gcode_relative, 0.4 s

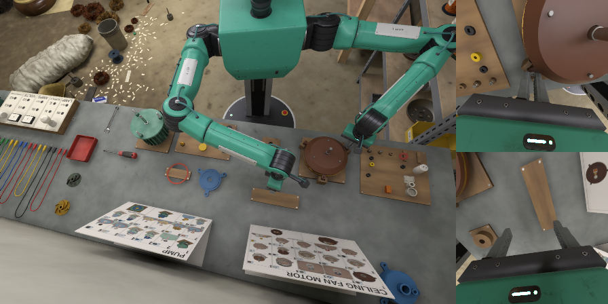R 632 46 934, 0 0 -100, 93 -36 0, 80. L 454 379 854, 0 0 -100, -55 -83 0, 8. Base. Camera 864 -38 1810, -38 -11 -92, -2 99 -12

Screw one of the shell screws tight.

T2 G91 G1 X4.4 Y3.6 Z-0.2 A0.0 B-0.4 C-46.0 S5.3
